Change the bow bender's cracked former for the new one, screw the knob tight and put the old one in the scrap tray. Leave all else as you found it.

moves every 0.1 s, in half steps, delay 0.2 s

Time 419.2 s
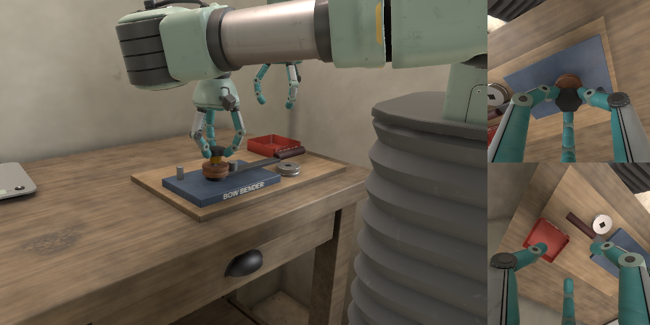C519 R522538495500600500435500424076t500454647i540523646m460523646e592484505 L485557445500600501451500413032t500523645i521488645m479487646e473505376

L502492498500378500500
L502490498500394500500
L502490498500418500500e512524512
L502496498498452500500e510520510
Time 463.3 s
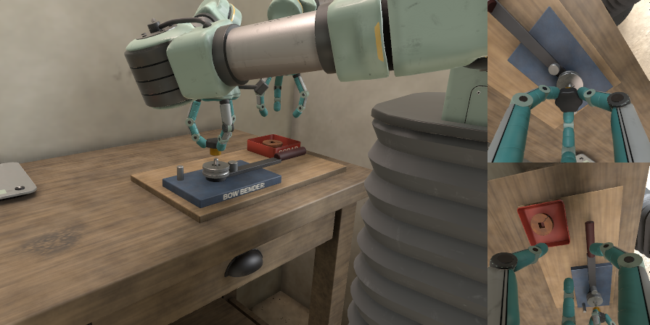C519 R522544496499600500504500400074t500455646i539523647m461523647e593483505 L485552446500600500547500412032t500523645i520488645m479488646e475509378

Lt498471484
Lt498471483
R499498496 L499498496t498471483
L499498494t498471484
Lt498471484
Lt498471484
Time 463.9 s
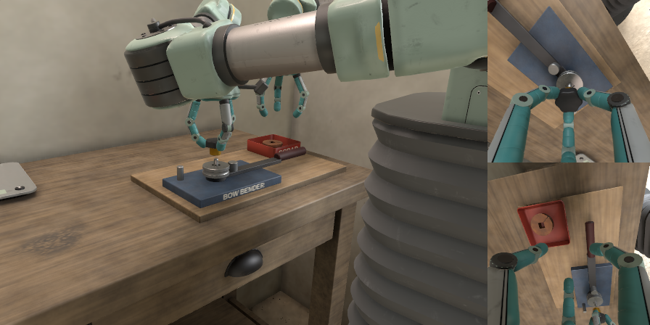C519 R522544496499600500504500400074t500455646i539523647m461523647e593483505 L484552445500600500547500412032t500523645i520488645m479488646e475509377

Lt498471484
Lt498471484
Lt498471484
L501500496t498471484e505512505
L501504494t498471484e505514505
L503508494t498471484
L503508496t498471484
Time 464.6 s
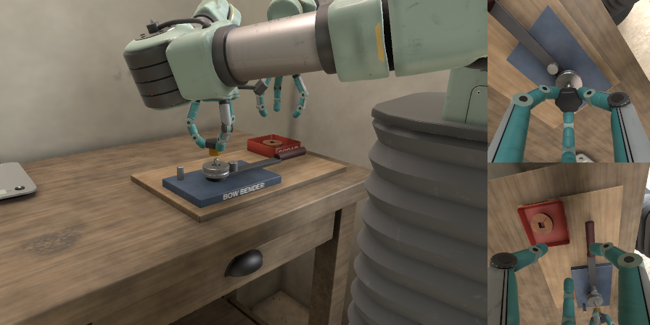C519 R522544496499600500504500400074t500455646i539523647m461523647e593483505 L484553445500600500547500412032t500523645i520488645m479488646e475510377

L502508498t498471484
L500508498t498471484
L500508498t498471484
L500510498t498471483
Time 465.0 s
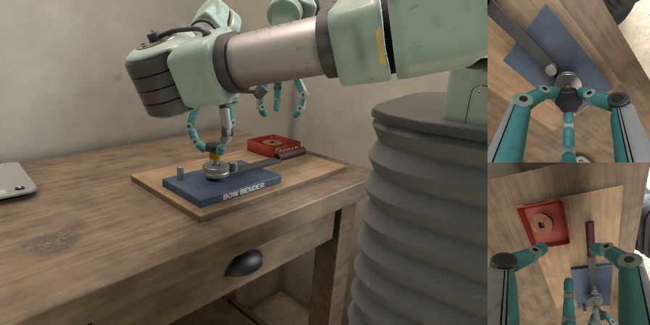C519 R522544496499600500504500400074t500455646i539523647m461523647e593483505 L484555445500600500547500412032t500523645i520488645m479488646e476512377

L500496498t498471484
Lt498471483i465518475
Lt498471483m539524464
Lt498471483
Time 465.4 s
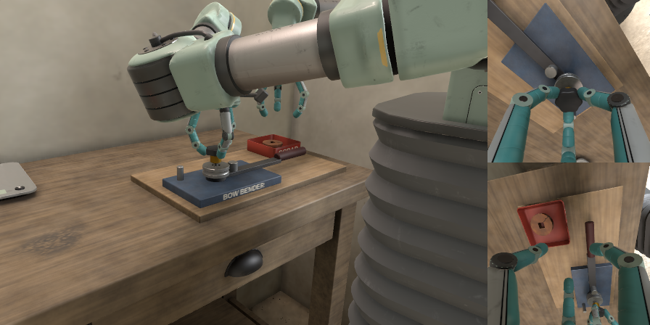C519 R522544496499600500504500400074t500455646i539523647m461523647e593483505 L485556445500600500547500412032t500523645i520488645m479487645e476512377

Lt498471484m539524465
Lt498471484m539524466
L501498496t498471483m538524466
L501500496t498471484
L501502496t498471484m539524466
L501504496t498471484
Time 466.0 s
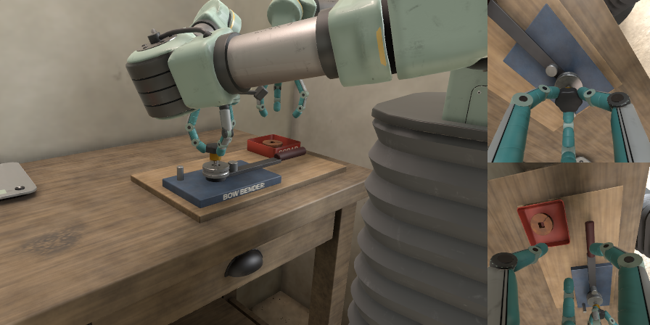C519 R522544496499600500504500400074t500455646i539523647m461523647e593483505 L485555445500600500547500412032t500523645i521488645m479487645e476512377

Lt498471484
Lt498471483i465517475
Lt498471484
L498500498t498471484m539525465
Lt498471483
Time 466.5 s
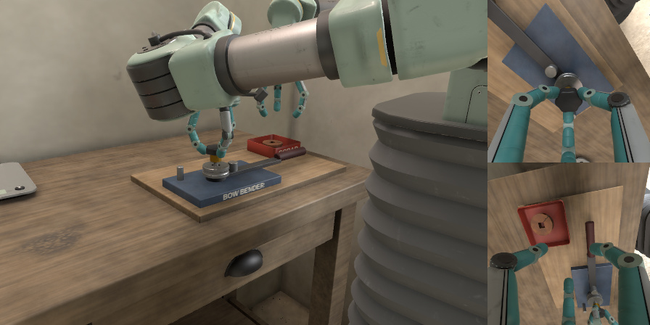C519 R522544496499600500504500400074t500455646i539523647m461523647e593483505 L485556445500600500547500412032t500523645i521488645m479487645e476512377

L498502498t498471484
Lt498471483
Lt498471484m540525463
L499498496t498471484m539524465
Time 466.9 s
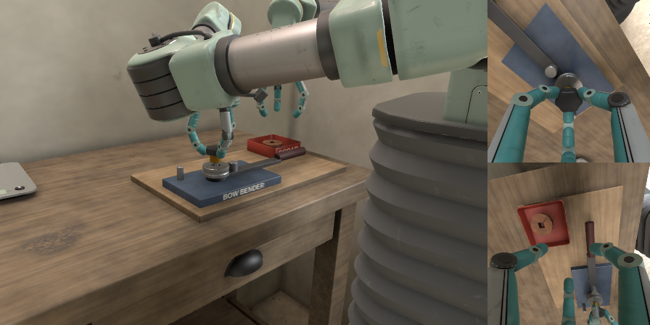C519 R522544496499600500504500400074t500455646i539523647m461523647e593483505 L485556445500600500547500412032t500524645i521488645m479487645e476513377

L499500496t498471483
L499502496t498471484m538524466
Lt498471484
Lt498471484
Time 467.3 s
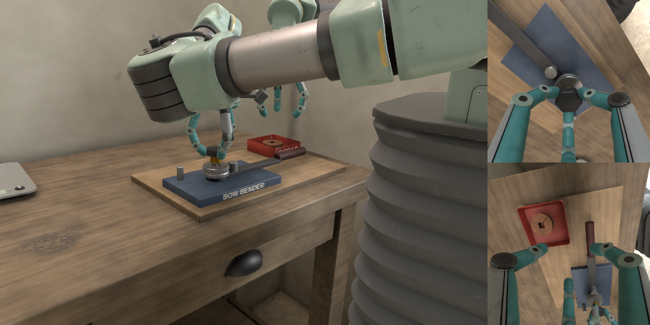C519 R522544496499600500504500400074t500455646i539523647m461523647e593483505 L485557445500600500547500412032t500524645i521488645m479487645e476513377

Lt498471484
L499504496t498471484
L500502498t498471484
Lt498471484m538524467
Lt498471484
Lt498471484
L501500496t498471484
L501498496t498471484
L499498496t498471484
L498496498t499471484i464517475
Lt499471483m538525466
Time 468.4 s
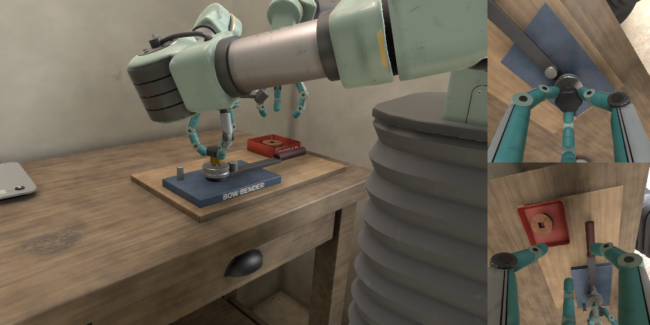C519 R522544496499600500504500400074t500455646i539523647m461523647e593483505 L485557445500600500547500412032t500524645i521488645m479488645e476513377

Lt499471484
L500494498t499471484
Lt499471483
L500496498t499471483
L500500498t499471483
L502502498t499471483
L502504498t499471484m538524467
L502506498t499471484
L500504498t499471484
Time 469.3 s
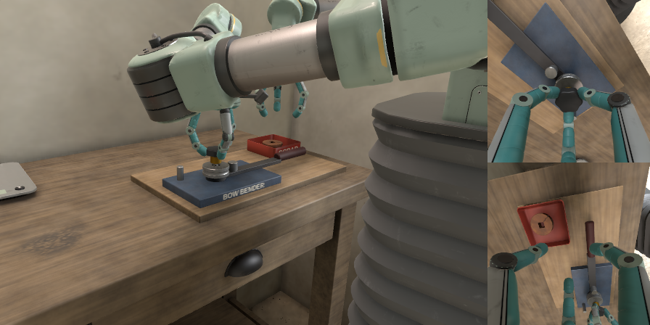C519 R522544496499600500504500400074t500455646i539523647m461523647e593483505 L485557445500600500547500412032t500524645i520488645m479488645e476513377

L504502499t499471484
L505500497t499471484
Lt499471484
L505498495t499471484
Lt499471484
L505496495t499471484
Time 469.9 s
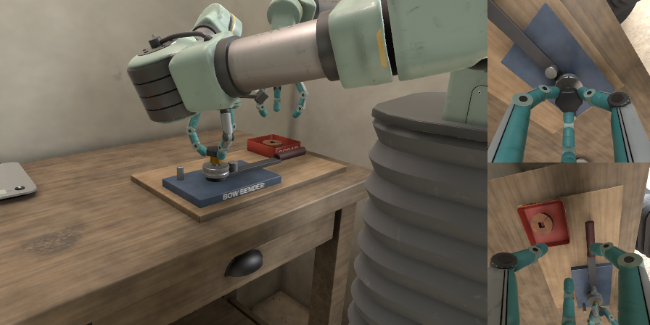C519 R522544496499600500504500400074t500455646i539523647m461523647e593483505 L485557445500600500547500412032t500524645i520488645m479488645e476513377

L503494492t499471484
L503496494t499471484
L503498496t499471484
L503502496t499471484
L503504496t499471484
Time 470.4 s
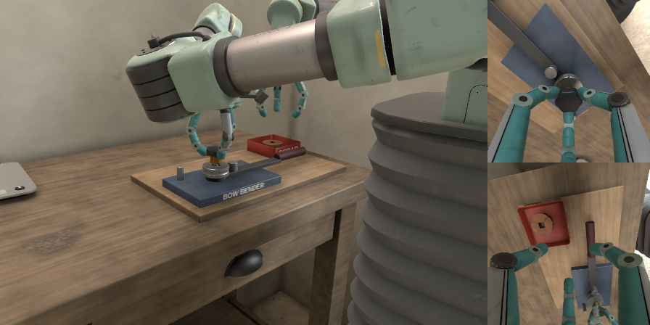C519 R522544496499600500504500400074t500455646i539523647m461523647e593483505 L485557445500600500547500412032t500523645i520488645m479487645e476513377

L503506496t499471484m538525468
L503508496t499471484
L501506496t499471484
Lt499471484
L501504496t499471484
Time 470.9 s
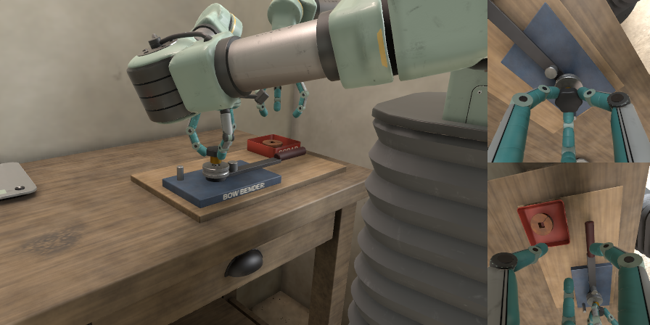C519 R522544496499600500504500400074t500455646i539523647m461523647e593483505 L485557445500600500547500412032t500523645i520488645m479488645e476513377

Lt499471484
L501502496t499471484
L499500494t499471484
L497498495t499471484
L497498493t499471484
L495496495t499471484m538525467
L498496498t499471483m538525466
L500500498t499471484m539525466
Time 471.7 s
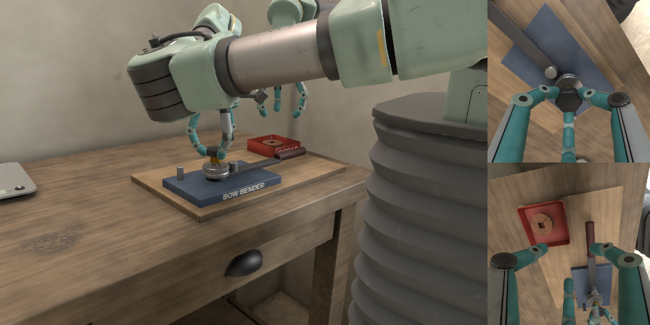C519 R522544496499600500504500400074t500455646i539523647m461523647e593483505 L485557445500600500547500412032t500524645i521488645m479488645e476513377

L500502498t499471484m538524467
L500504498t499471484
L500506498t499471484m538524468
L498504498t499471484
L496502499t499471483
L498502502t499471484
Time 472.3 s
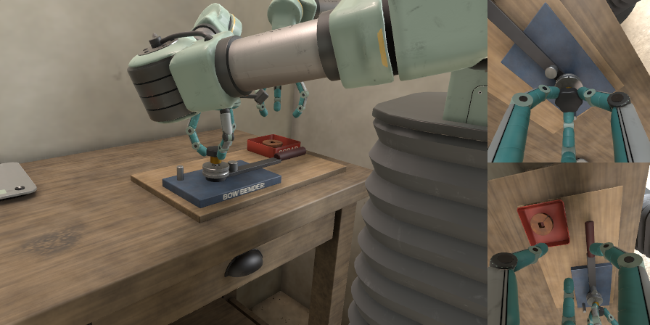C519 R522544496499600500504500400074t500455646i539523647m461523647e593483505 L485557445500600500547500412032t500524645i520488645m479488645e476513377

L498500502t499471483m538525466
L498498502t499470483m539525466
L498498498t499470483
L500500498t499470483m539524465
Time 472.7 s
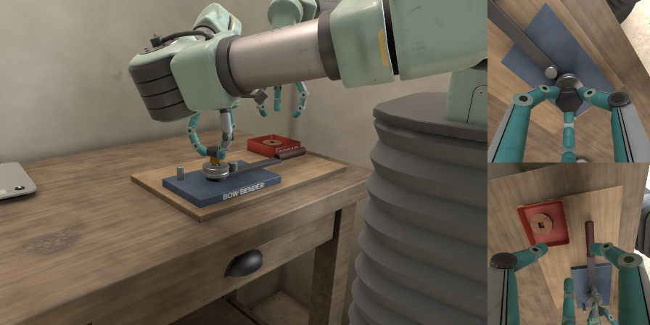C519 R522544496499600500504500400074t500455646i539523647m461523647e593483505 L485557445500600499547499412032t500524645i520489645m479488645e476513377

Lt499470483
L500502498t499470483m539524466
L501504496t499470483m538524467
L502502498t499470483
L504500501t499470483
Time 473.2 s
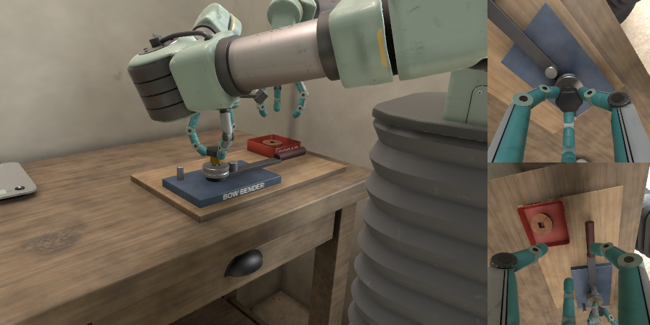C519 R522544496499600500504500400074t500455646i539523647m461523647e593483505 L485557445500600500547500412032t500524645i521489645m479488645e476513377

Lt499470484m538524468
L504498501t499470483
L504496499t499470483
L505498497t499470483m538524467
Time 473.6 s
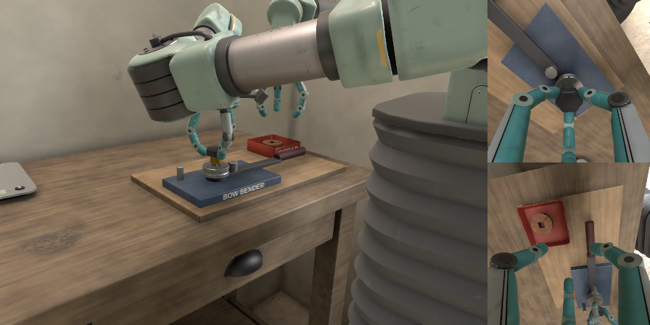C519 R522544496499600500504500400074t500455646i539523647m461523647e593483505 L485557445500600500547500412032t500524645i520489645m479488645e476513377

L505500497t499470483m538524468
L505502497t499470483
Lt499470483
L504504499t499470483
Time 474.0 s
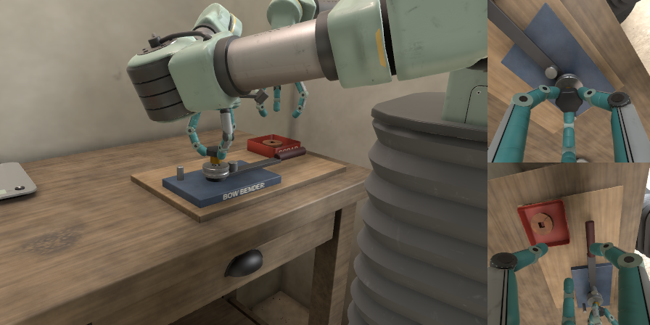C519 R522544496499600500504500400074t500455646i539523647m461523647e593483505 L485557445499600500547500412032t500524645i520488645m479488645e476513377

Lt499471483
L502506498t499470483
L502504498t499470483
Lt498470484
Lt498471484
L505500497t498470484
L507500495t498470484
L509498495t498471483
L507496495t498471483m538524468
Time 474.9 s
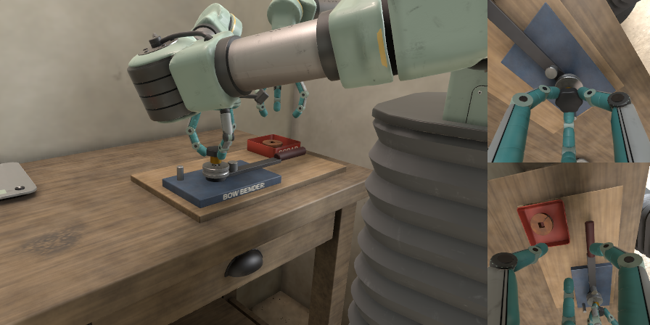C519 R522544496499600500504500400074t500455646i539523647m461523647e593483505 L485557445499600500547500412032t500524645i520488645m479488645e476513377

L505496495t498471483
L503498494t498471484
L503500496t498471484
L503504496t498471484
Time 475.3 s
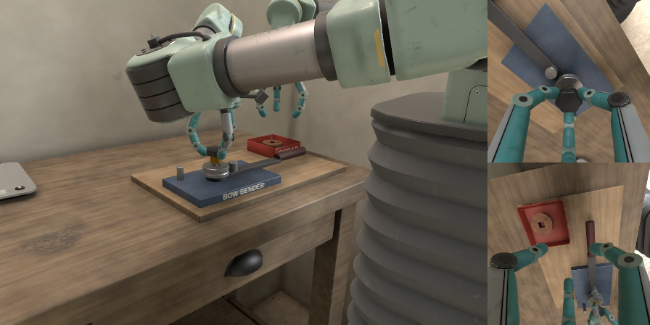C519 R522544496499600500504500400074t500455646i539523647m461523647e593483505 L485557445499600500547500412032t500523645i520488645m479488645e476513377

Lt498471484
L503506494t498471484
L505504493t498471484
L504502490t498471484i465518475m538523469
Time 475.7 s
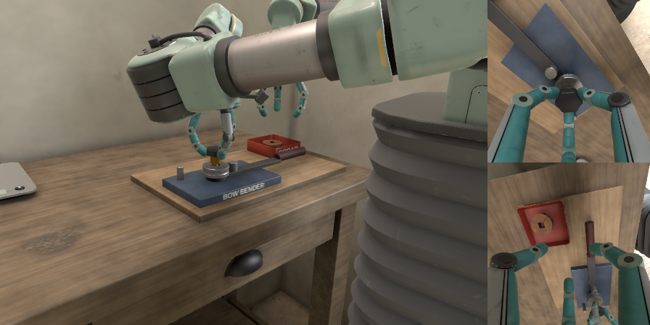C519 R522544496499600500504500400074t500455646i539523647m461523647e593483505 L485557445499600500547500412032t500523645i520488645m479488645e476513377

L503500494t498471484
L501502496t498472484
Lt498472484
Lt498471484
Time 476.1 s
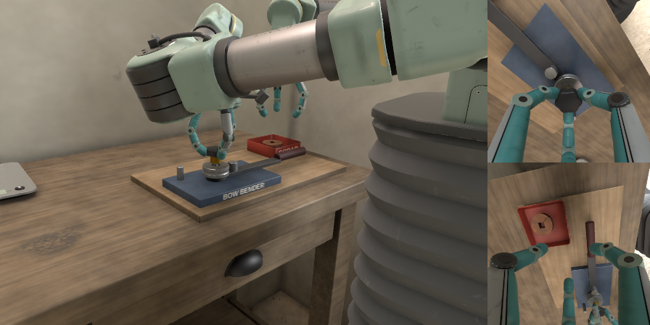C519 R522545496499600500504500400074t500455646i539523647m461523647e593483505 L485557445499600500547500412032t500523645i520487645m479487645e476513377

L501504496t498471484
L501502496t498471484
L499500492t498471484
Lt498471484
L498498489t498472484m539524468
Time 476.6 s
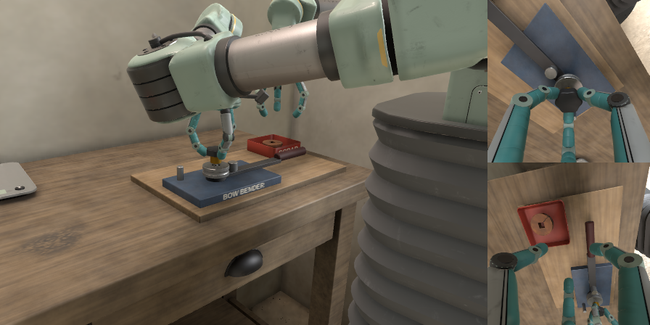C519 R522544496499600500504500400074t500455646i539523647m461523647e593483505 L485557445499600500547500412032t500523645i520487645m479487645e476513377

L497496493t498472484
L499498496t498472484i465519474
L499500496t498472484m539524467
L499502496t498471484
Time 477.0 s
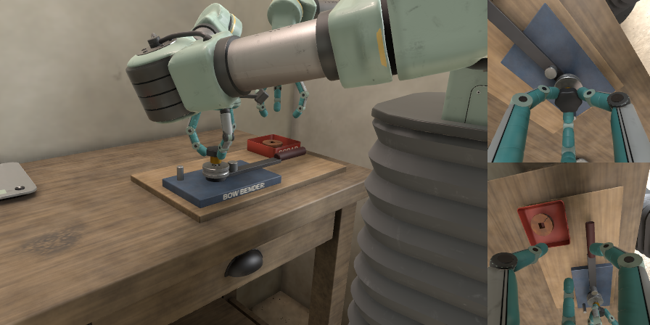C519 R522544496499600500504500400074t500455646i539523647m461523647e593483505 L485557445500600500547500412032t500523645i520488645m479487645e476513377

L499504496t498471484
L499506496t498471483
L497504493t498471484m539524468
L495502493t498471484m538524468
L493500495t498472484m539524468
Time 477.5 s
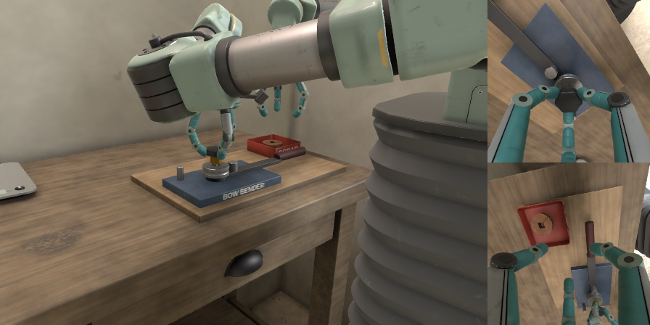C519 R522544496499600500504500400074t500455646i539523647m461523647e593483505 L485557445500600500547500412032t500523645i520488645m479487645e476513377

L497502495t498471484m539524467
L498502498t498471484m540525465
Lt498471483
L498504498t498471484m539524467
Lt498471483
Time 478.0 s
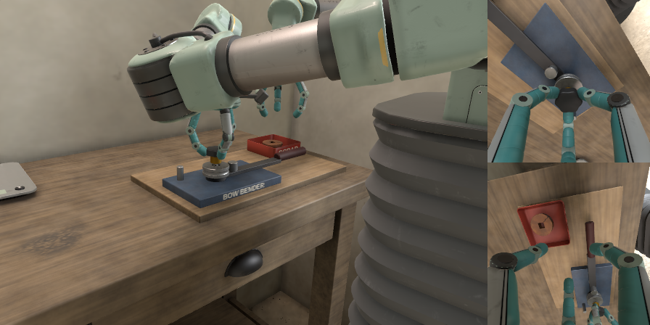C519 R522544496499600500504500400074t500455646i539523647m461523647e593483505 L485557445500600500547500412032t500523645i520488645m479487645e476513377

L496502497t498471484
L496500497t498471484
Lt498471483m539524466
L498502498t498471484m540525466
Lt498471484
L501504496t498471484m539524467
Lt498471483
L498502498t498471483m538524468
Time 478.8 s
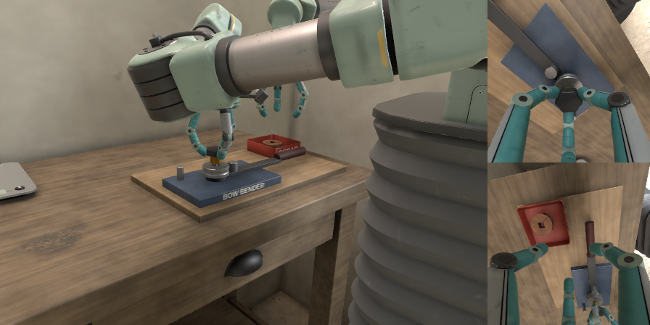C519 R522544496499600500504500400074t500455646i539523647m461523647e593483505 L485557445500600500547500412032t500523645i520488645m479487645e476513377

L496500499t498471483
L494500499t498471484m539524467
L494498501t498471483m540524465
L498498500t498471483
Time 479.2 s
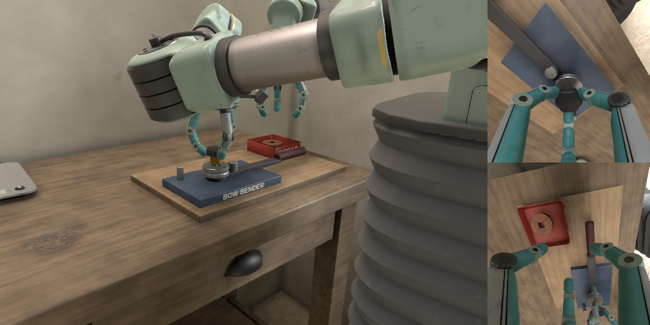C519 R522544496499600500504500400074t500455646i539523647m461523647e593483505 L485557445500600500547500412032t500524645i520488645m479488645e476513377

L500498498t498471483
L500500498t498470484m540524466
L500502498t498470484m539524467
Lt498470484
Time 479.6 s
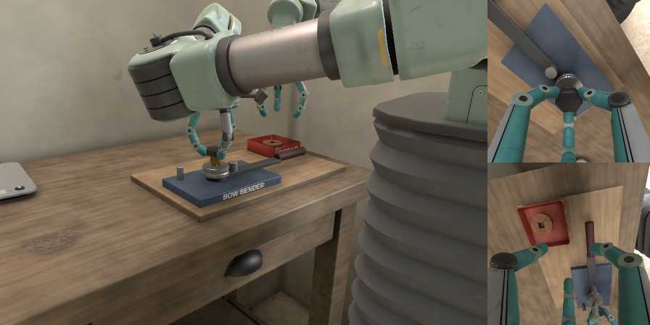C519 R522544496499600500504500400074t500455646i539523647m461523647e593483505 L485557445500600500547500412032t500524645i521489645m479488645e476513377

Lt498470483
L498502502t498471483
L497500504t498471483
Lt498470484i465517475
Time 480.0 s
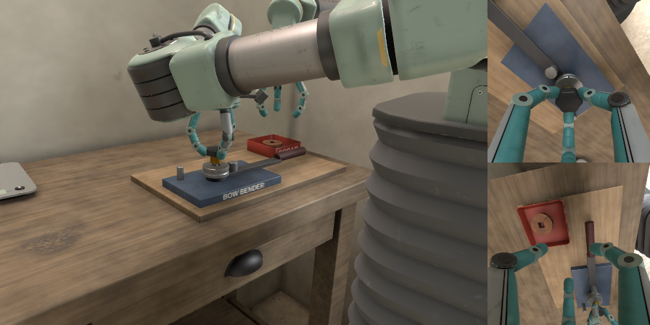C519 R522544496499600500504500400074t500455646i539523647m461523647e593483505 L485557445500600500547500412032t500524645i520489645m479488645e476513377

L499496504t498470483m540524465
L500496502t498470483
L500498500t498470483
L502500498t498470483m540523466
L502502498t498470483
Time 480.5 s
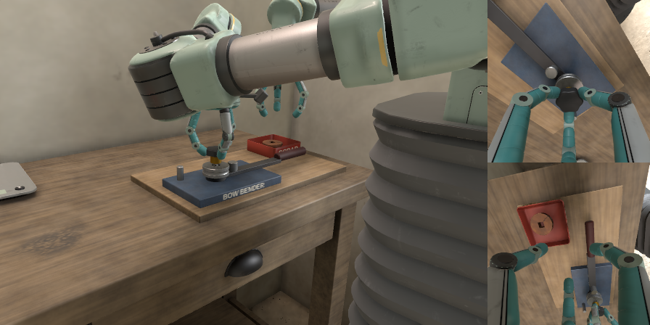C519 R522544496499600500504500400074t500455646i539523647m461523647e593483505 L485557445500600499547499412032t500524645i520489645m479488645e476513378

Lt498470483m539523467
L502504500t498470483m539523468
L502502502t498470483
L504500503t498470483
L504500499t498470483m539524467
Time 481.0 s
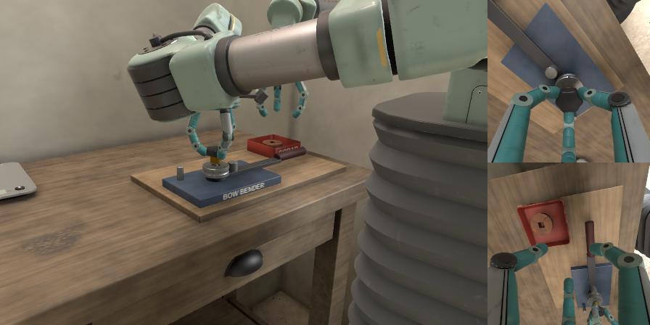C519 R522544496499600500504500400074t500455646i539523647m461523647e593483505 L485557445500600500547500412032t500524645i520489645m479488645e476513377

Lt498470483
Lt498470483m539523468
L504502499t498470483
Lt498470483
L506500499t498470483m538523469
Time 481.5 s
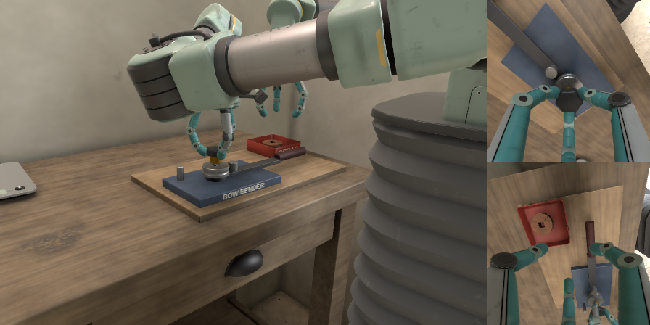C519 R522544496499600500504500400074t500455646i539523647m461523647e593483505 L485557445500600500547500412032t500524645i520489645m479488645e476513377

Lt498470483
L504500499t498470483
L502502498t498470483
Lt498470483
L502504498t498470483
L504504499t498470483
L507500497t498470483
L508500499t498470483
L510500500t498470483
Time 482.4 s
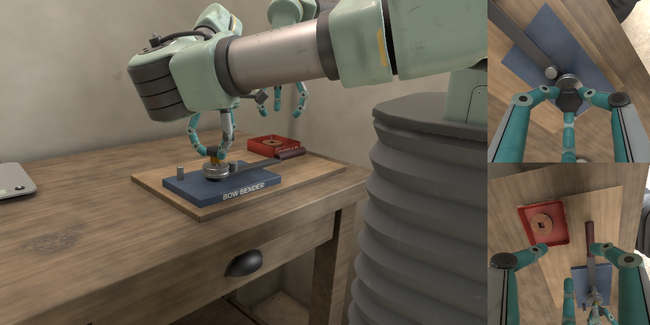C519 R522544496499600500504500400074t500455646i539523647m461523646e593483505 L485557445499600500547500412032t500524645i520488645m479488645e476513377

L511498498t498471483
L507498495t498470483
L505500495t498471483
Lt498471484
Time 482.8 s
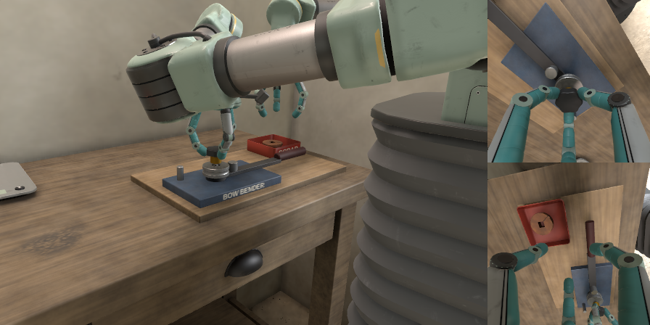C519 R521544496499600500504500400074t500455646i539523647m461523647e593483505 L485557445499600500547500412032t500523645i520488645m479488645e476513377

L505502497t498471484
Lt498471484
L505504497t498471484
L507502495t498471484
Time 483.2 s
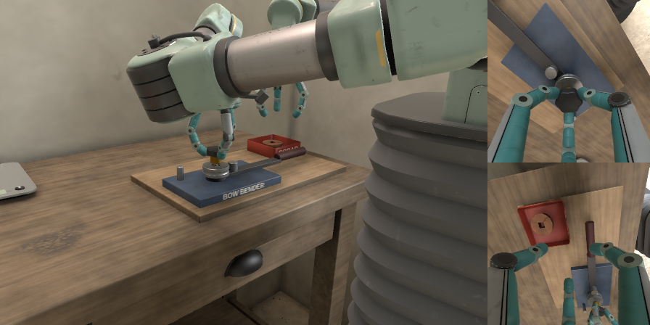C519 R522544496499600500504500400074t500455646i539523647m461523647e593483505 L485557445499600500547500412032t500523645i520488645m479488645e476513377

L509500493t498471484
L505500495t498471484
L503500496t498471484
Lt498471484
Lt498471484
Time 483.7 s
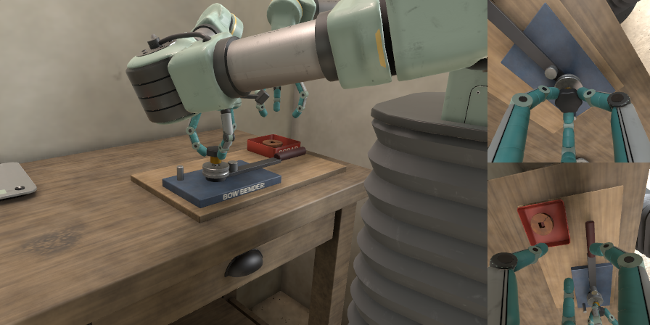C519 R522544496499600500504500400074t500455646i539523647m461523647e593483505 L485557445499600500547500412032t500523645i520487645m479487645e476513377

Lt498471484
Lt498471484
Lt498471484
L503502496500504500500t498471484
L503502496500514500500t498471484
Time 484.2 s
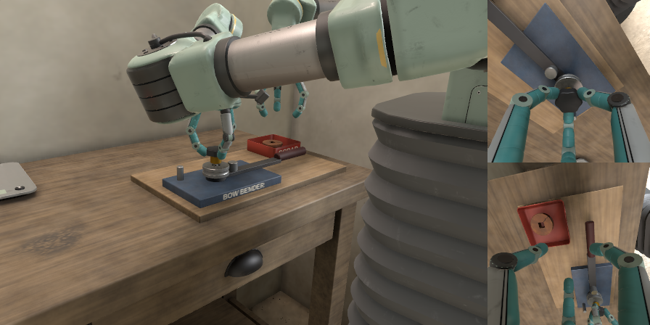C519 R522544496499600500504500400074t500455646i539523647m461523647e593483505 L485557445499600500547500412032t500523645i520487645m479487645e476513377

L503504496498530500500t498471484i466519475m539523470
L502504498498550500500t498471484
L502504498500572500500t498471484
L503504496500596498500t498471483
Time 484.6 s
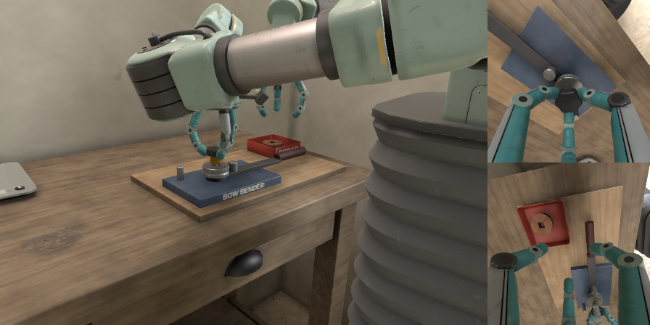C519 R522544496499600500504500400074t500455646i539523647m461523647e593483505 L485557445499600500531500405032t500523645i520488645m478488645e475512377

L502504498500612500500t498471484m539522469
L502504498498618500500t498471484
L502504498500620500500t498471483m539523468
L502504498500620498500t498471483
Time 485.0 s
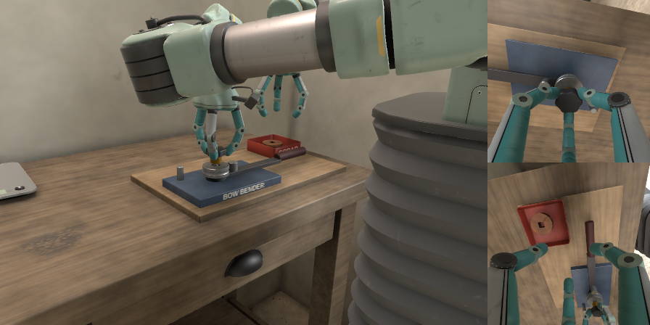C519 R522544496499600500504500400074t500455646i539523647m461523647e593483505 L485557445499600500465500406032t500523645i520488645m479488645e474506376

L502504498500620500500t498471483m540523467
L502504498500620500500t498471484m540523468
L504504499500620500500t498471484
L504502499500620500500t498471484
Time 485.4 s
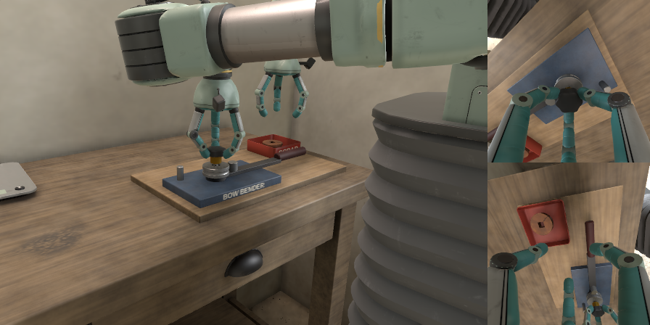C519 R522544496499600500504500400074t500455646i539523647m461523646e593483505 L485557445499600501409500458032t500524645i520488645m479488645e473501375

L504502499500620500500t498471484m540523467
L504502499500620500500t498471483i466518475
L504502499500620500500t498471483
L504502499500620500500t498471483
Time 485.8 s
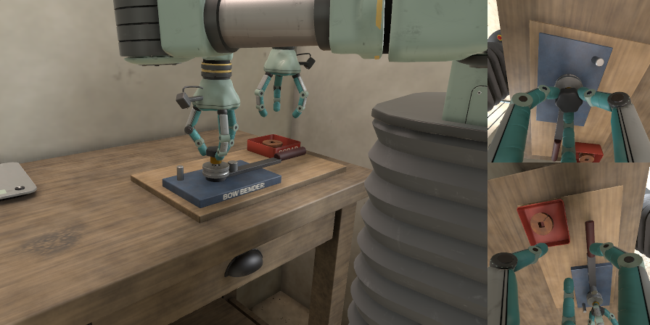C519 R522544496499600500504500400074t500455646i539523647m461523647e593483505 L485557445500600501406499534032t500524645i520488645m479488645e472495375

L504502499500622500500t498471483
L504502499500622500500t498471483m540524466
L505502497500620500500t498471483
L505502497500620500500t498471484m539523467
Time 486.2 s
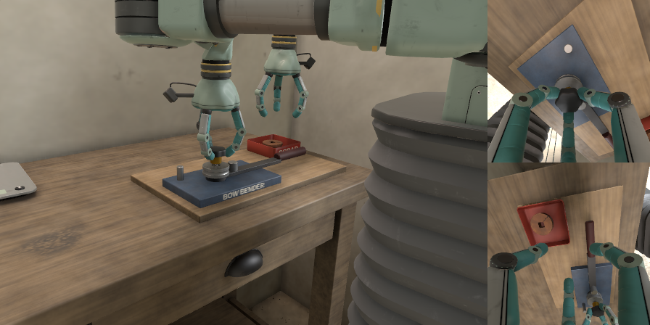C519 R522544496499600500504500400074t500455646i539523647m461523647e593483505 L485557445500600501458499591032t500523645i520488645m479487645e472490376

L505502497500620500500t498471484m539523468
L505502497498620500500t498471483m540523467
L505502497498620500500t498471484m540524467
L505502497500620500500t498471484
